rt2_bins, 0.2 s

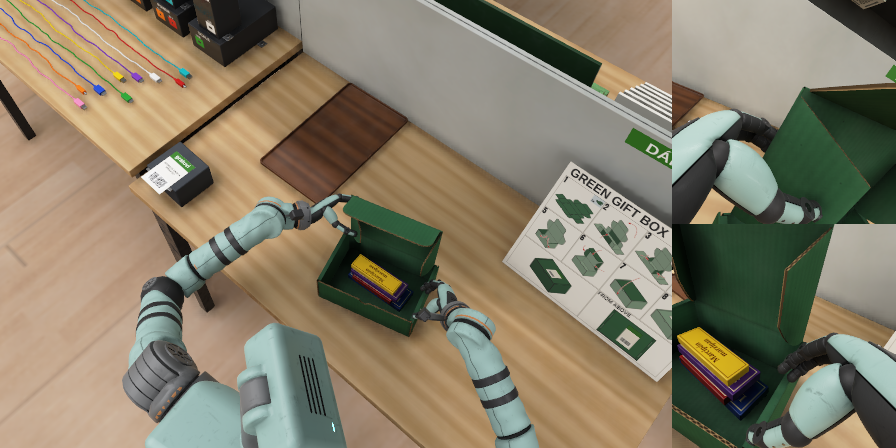R 536 -49 104, -14 56 -82, 98 18 -5, 56, tips 13 5 104, 18 73 105, 3 75 106. L 610 156 163, 12 -95 -27, -99 -12 0, 53, tips 13 -5 104, 18 -71 104, 4 -71 105. Base. Camera -36 -206 1356, 44 29 -85, 54 -84 -1

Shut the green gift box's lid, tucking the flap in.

0 128 128 128 128 128 128 72 128 128 128 128 128 128 128 127 128 123 136 131 128 128 128 30 128 131 127 128 130 129 128 129 129 128 128 128
